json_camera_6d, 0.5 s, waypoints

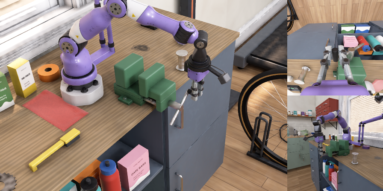R 169 -5 1220, 4 73 68, -63 55 -55, 15. Camera 1697, -6 -79 -61
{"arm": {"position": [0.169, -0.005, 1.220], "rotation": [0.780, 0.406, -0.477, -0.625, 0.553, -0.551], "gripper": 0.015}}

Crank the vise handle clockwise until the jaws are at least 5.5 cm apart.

{"arm": {"position": [0.110, 0.041, 1.159], "rotation": [0.779, 0.410, -0.474, -0.625, 0.568, -0.536], "gripper": 0.010}}
